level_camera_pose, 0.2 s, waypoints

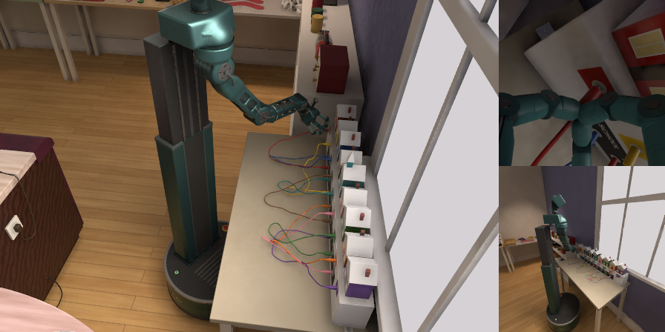R 384 1184 1566, 70 70 -9, 24 -35 -91, 1, tips 0 -10 137, 5 3 134, -9 5 137. Base. Camera 1309, 1 67 74, 100 -2 0
R596796641570570491524465409001t500500500i500500500m500500500 B500500500

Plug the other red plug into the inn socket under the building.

R599795641575565491522462410002t500515488i486492487m519489482
